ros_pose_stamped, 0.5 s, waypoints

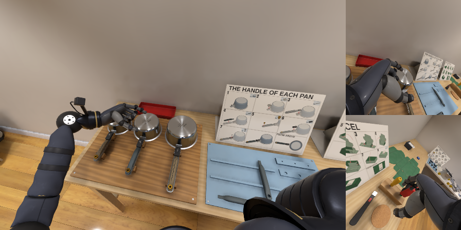R -62 -868 1046, 0 0 -100, -38 -92 -1, 72, tips 15 3 124, 21 90 126, 4 90 125, -12 91 122, -28 91 109. L 519 -59 1024, -53 -76 -38, -82 57 0, 52, tips 15 -1 124, 16 -92 125, 6 -44 74, -10 -40 66, -22 -39 60. Base. Head -23 46. Camera 124 -32 1435, 64 -27 -72, -39 -92 0
right_pose: {position: {x: -0.0623, y: -0.8679, z: 1.0458}, orientation: {x: -0.981, y: 0.195, z: -0.002, w: 0.002}}
right_gripper: {position: 0.0717}
right_thumb: {thumb_x: 0.0151, thumb_y: 0.0035, thumb_z: 0.1241}
right_index: {index_x: 0.0210, index_y: 0.0900, index_z: 0.1256}
right_middle: {middle_x: 0.0041, middle_y: 0.0904, middle_z: 0.1253}
right_ring: {ring_x: -0.0124, ring_y: 0.0907, ring_z: 0.1217}
right_little: {little_x: -0.0276, little_y: 0.0913, little_z: 0.1085}
left_pose: {position: {x: 0.5187, y: -0.0589, z: 1.0236}, orientation: {x: 0.387, y: -0.735, z: 0.258, w: 0.494}}
left_gripper: {position: 0.0519}
left_thumb: {thumb_x: 0.0153, thumb_y: -0.0012, thumb_z: 0.1241}
left_index: {index_x: 0.0156, index_y: -0.0924, index_z: 0.1249}
left_middle: {middle_x: 0.0062, middle_y: -0.0438, middle_z: 0.0742}
left_ring: {ring_x: -0.0100, ring_y: -0.0402, ring_z: 0.0662}
left_little: {little_x: -0.0216, little_y: -0.0389, little_z: 0.0599}
base: {forward: 0.0000, left: 0.0000, turn_left: 0.000}
head: {pan: -0.400, tilt: 0.799}

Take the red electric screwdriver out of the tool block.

right_pose: {position: {x: -0.1492, y: -0.9161, z: 1.0342}, orientation: {x: -0.959, y: 0.283, z: -0.001, w: -0.002}}
right_thumb: {thumb_x: 0.0152, thumb_y: 0.0032, thumb_z: 0.1240}
right_index: {index_x: 0.0210, index_y: 0.0902, index_z: 0.1249}
right_middle: {middle_x: 0.0041, middle_y: 0.0905, middle_z: 0.1253}
right_ring: {ring_x: -0.0125, ring_y: 0.0905, ring_z: 0.1217}
right_little: {little_x: -0.0278, little_y: 0.0925, little_z: 0.1084}
left_pose: {position: {x: 0.5189, y: -0.0589, z: 1.0234}, orientation: {x: 0.387, y: -0.734, z: 0.258, w: 0.494}}
left_thumb: {thumb_x: 0.0152, thumb_y: -0.0009, thumb_z: 0.1241}
left_index: {index_x: 0.0156, index_y: -0.0926, index_z: 0.1249}
left_middle: {middle_x: 0.0062, middle_y: -0.0438, middle_z: 0.0735}
left_ring: {ring_x: -0.0096, ring_y: -0.0406, ring_z: 0.0659}
left_little: {little_x: -0.0212, little_y: -0.0389, little_z: 0.0591}
head: {pan: -0.402, tilt: 0.798}
